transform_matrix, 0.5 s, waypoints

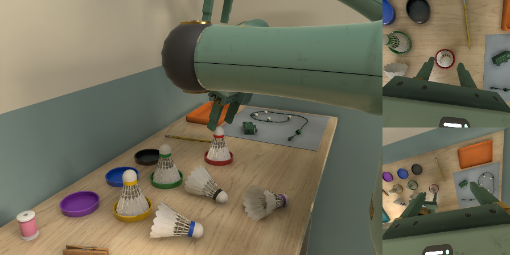R 567 -235 335, 18 0 -98, -1 -100 -1, 110. L 496 -105 105, 33 -9 -94, -26 -97 0, 56. Camera 214 593 371, 43 -83 -35, -89 -46 -1
right matrix: 0.984 -0.006 0.179 0.567 -0.007 -1.000 0.005 -0.235 0.179 -0.006 -0.984 0.335; gripper: 0.110
left matrix: 0.906 -0.262 0.333 0.496 -0.247 -0.965 -0.088 -0.105 0.345 -0.002 -0.939 0.105; gripper: 0.056

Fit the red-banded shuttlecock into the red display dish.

right matrix: 0.984 -0.006 0.179 0.567 -0.007 -1.000 0.004 -0.235 0.179 -0.006 -0.984 0.335
left matrix: 0.906 -0.262 0.334 0.466 -0.246 -0.965 -0.088 -0.059 0.345 -0.002 -0.938 0.190
